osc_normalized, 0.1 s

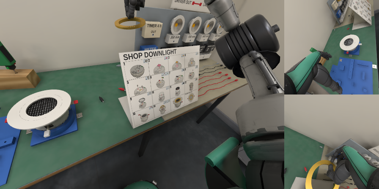R 600 -214 1123, -1 0 -100, 97 -24 -1, 2, tips 19 33 107, 19 56 108, 6 45 63, -10 42 56, -22 41 51. L 472 373 1052, 0 0 -100, -70 71 0, 96, tips 15 13 123, 24 -106 124, 6 -107 125, -10 -41 66, -21 -39 59. Base. Head -28 32. Camera 188 -42 1191, 59 -40 -70, -46 -88 12

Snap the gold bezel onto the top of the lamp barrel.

[0.000, 0.150, -0.027, 0.004, -0.002, 0.074, 1.00, 0.000, 0.000, 0.000, 0.000, 0.000, 0.000, 0.000, 0.000, 0.000, 0.000, 0.000, 0.000, 0.000, 0.000, 0.000, 0.000, 0.000, 0.000, 0.000, 0.000, 0.000, -1.00, 0.000, 0.000, 0.000, 0.000, 0.000, 0.000, 0.000, 0.000, 0.000, 0.000, 0.000, 0.000, 0.000, 0.000, 0.000, 0.000, 0.000, 0.000, 0.000, 0.000]
